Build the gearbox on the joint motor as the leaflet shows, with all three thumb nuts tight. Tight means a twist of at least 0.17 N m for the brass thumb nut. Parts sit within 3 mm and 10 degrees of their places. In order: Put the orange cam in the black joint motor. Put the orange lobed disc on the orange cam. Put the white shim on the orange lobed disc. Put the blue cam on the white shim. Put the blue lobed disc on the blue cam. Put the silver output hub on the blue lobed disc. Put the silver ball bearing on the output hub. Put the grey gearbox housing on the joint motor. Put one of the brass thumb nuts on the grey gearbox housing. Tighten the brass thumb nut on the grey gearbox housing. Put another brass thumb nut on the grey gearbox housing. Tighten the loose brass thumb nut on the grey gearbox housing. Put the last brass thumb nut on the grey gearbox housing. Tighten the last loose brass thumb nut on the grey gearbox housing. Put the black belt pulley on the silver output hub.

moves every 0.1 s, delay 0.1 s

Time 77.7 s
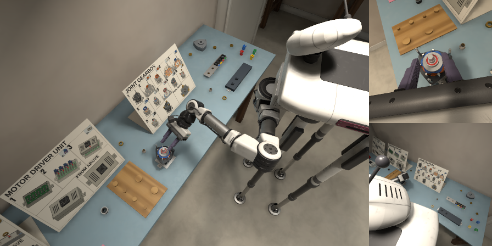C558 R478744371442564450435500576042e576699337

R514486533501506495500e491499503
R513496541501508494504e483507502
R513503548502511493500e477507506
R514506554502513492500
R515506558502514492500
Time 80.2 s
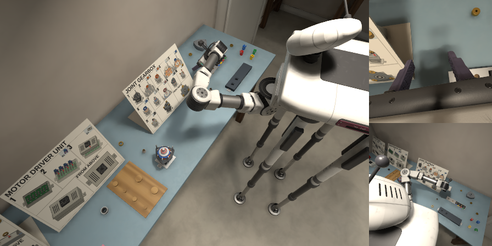C558 R516753514453581536555495584065e513700409

R516504559505515505500
R516504559505515505500
R516503559505515506500
R515503559505515507500
R515503558505514507500
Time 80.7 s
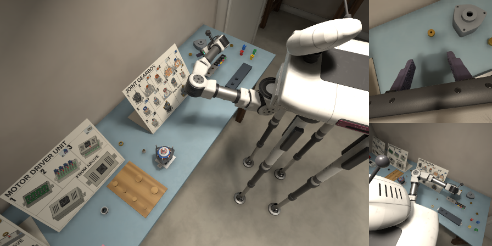C558 R524756545458573553575495566062e512705432

R514503553505512507500
R512503547505511506500e506508532
R508504540504509506500e506506526
R504506535504507505500e506507523
R499510530503504503500
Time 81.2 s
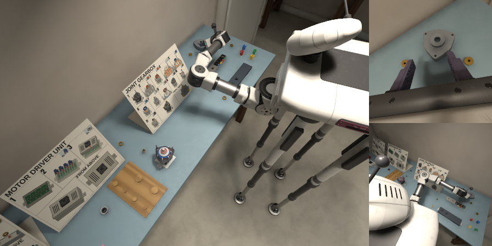C558 R530758568461565565586500551062e515709449

R495513527502503502500
R493513521
R493511514
hold
R498502502
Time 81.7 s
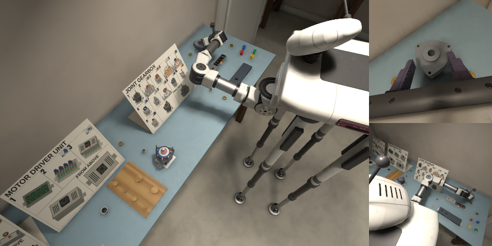C558 R527764577462563567587500549062e516714455

R500500500
hold
R500500500
R498504504
R496509509
R494513513
R493513514
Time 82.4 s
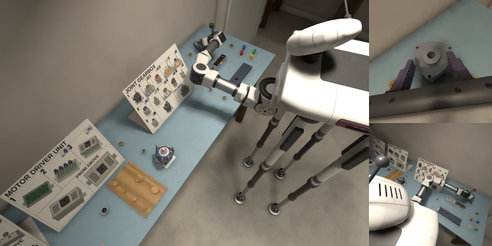C558 R526767581462563567587500549062e517716458

R493512513
R494510510
R496505506
hold
hold
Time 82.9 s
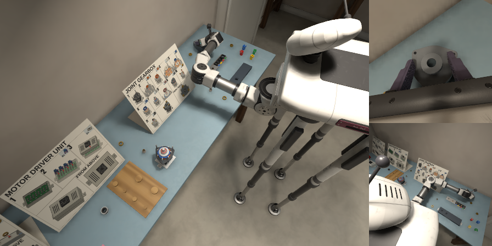C558 R524771585462563567587500549062e518719461

R500500500500500500473
hold
hold
hold
hold
hold
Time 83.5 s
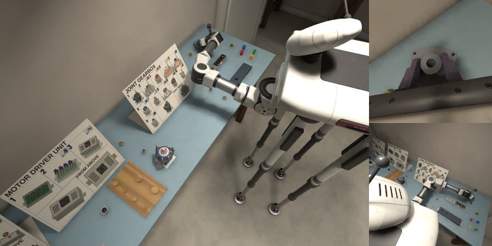C558 R524771585462563567587501549041e518720461

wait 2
R500495500500500500490
R500488500
R500477500
R501470500e501482497
R501466500e502480498
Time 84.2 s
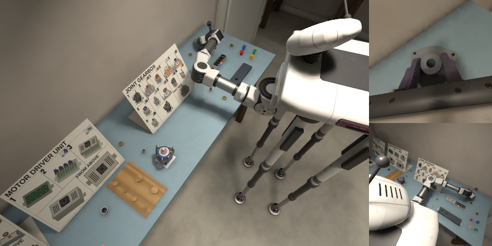C558 R524763585462563567587500549041e518715460

R501468500e502481497
R500475500e502486498
R500483500e501491498
R500492500e501495500
hold
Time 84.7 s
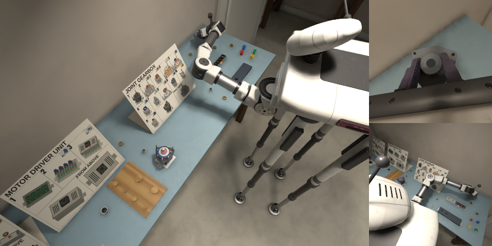C558 R524752585462564567587500549041e519709460

hold
R499500495500499499500
R499499488499498498500
R498498477498496497500
R497497467498494496500
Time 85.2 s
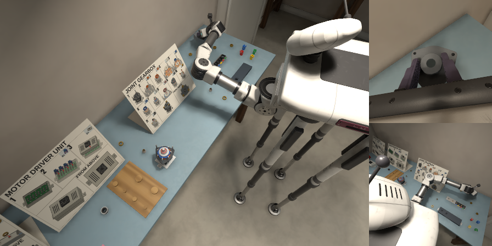C558 R523752580462565565586499551041e518708456

R496497456497491495500
R495497448496489494500
R496496443495488493500
R495496441495488493500e494485461
R495496440495487494500
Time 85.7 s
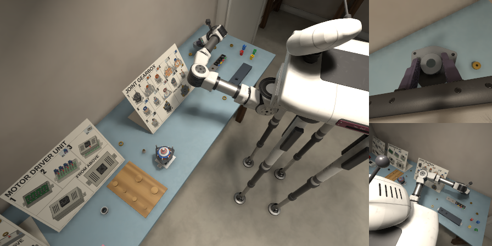C558 R522750554458573554575494566041e514703439

R495497439495487495500
R495496439495487495500
R495496439496486495500
R495496439496485495500
R495496439496486496500
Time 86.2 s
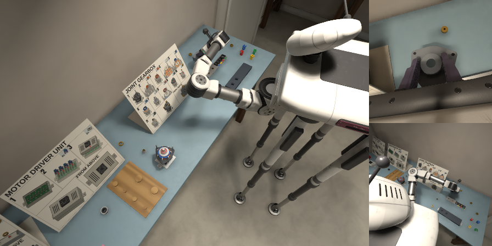C558 R520748523454580539557493582041e513697417

R494495439496486497500e503501458
R495495439496486497500e502510459
R495496439496485497500e505508459
R495496439496485498500e510501457
R494495439496485499500
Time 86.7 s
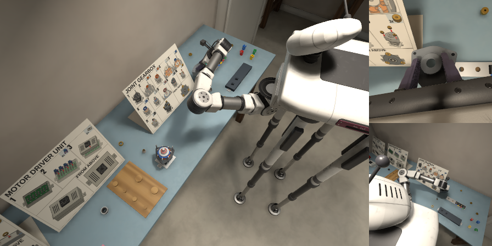C558 R517745493450584522535496594041e516699395

R493494439496485499500
R490494439496485500500
R487494439497485500500e529493451
R485494440497485501500e532494452
R483494441497485501500
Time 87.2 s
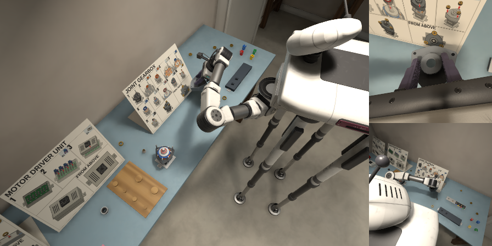C558 R513742465447585506512501599041e525697376

R480494442497485502500
R477493443497485503500
R476493444497486503500
R476493445498486504500
R476493444498486504500
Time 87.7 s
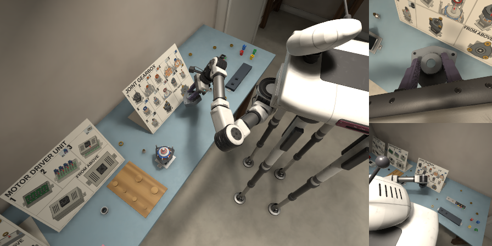C558 R503739436445582488487505599041e542699355

R476492444497486505500
R475492444497486505500
R475493445498486506500
R476493445498487506500
R476492445498487507500
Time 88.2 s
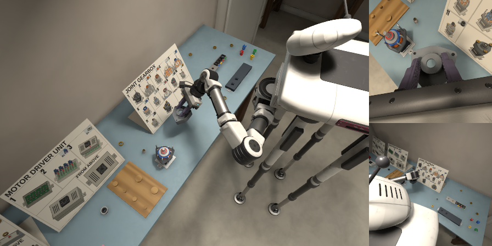C558 R490735405443576470461507592041e561702341

R476492445498487507500
R476492445498487508500
R477492448498488507500
R479493452498490507500
R482497459498492507500
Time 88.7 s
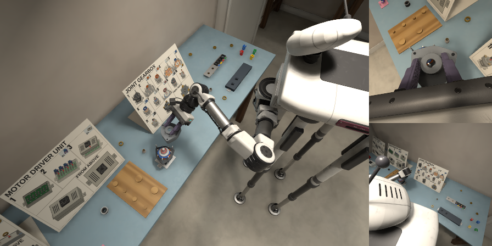C558 R478732377442568455442504581041e571704337

R485502466499493506500
R489512477499495505500
R493521485499497503500
R496522493
R499517498500499500500
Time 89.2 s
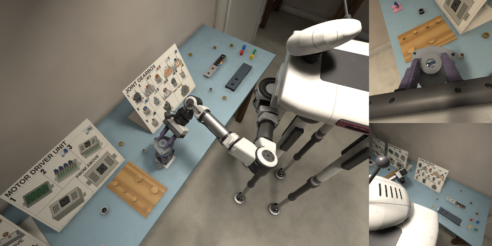C558 R474737366441563449435501576041e574708335

R500509501
hold
hold
hold
R500503500
R500507499
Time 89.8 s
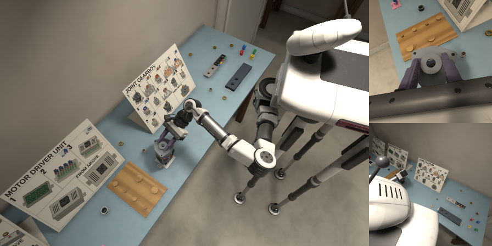C558 R473741366442563449435501576041e573710335

R499510499
R500509500
R500505501
hold
R500500500
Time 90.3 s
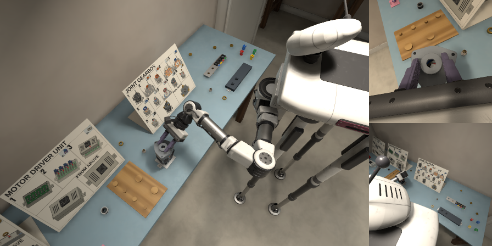C558 R473745366442563449435501576041e573712334

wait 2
R500504500
R500508500
R500511500
R500512500
R500512500
R500513500
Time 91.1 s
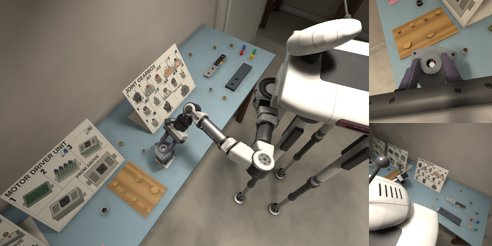C558 R473749366442563449435501576041e573715334

R500512500
R501510500
R501506500
hold
hold
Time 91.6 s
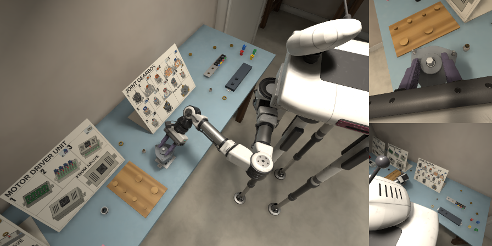C558 R473754366442563449435501576041e573717334

R500501500500500500514
R500501500500500500513
hold
hold
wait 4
R502494502
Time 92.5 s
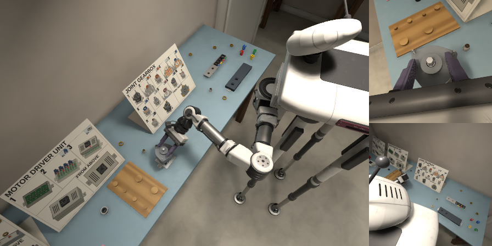C558 R473754366441563449435501576054e573717334

R505488504
R509478508
R512472512
R515471519501500499500
R516477526502500498496
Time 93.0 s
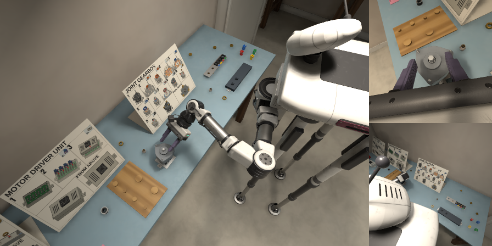C558 R478743371442564449435501576054e573712335

R517486534503500497500e485483509
R517494542504500496493e481472514
R519499549504500495500e475471518
R520501554505500494490e468478521
R521502556505500493500e469473524
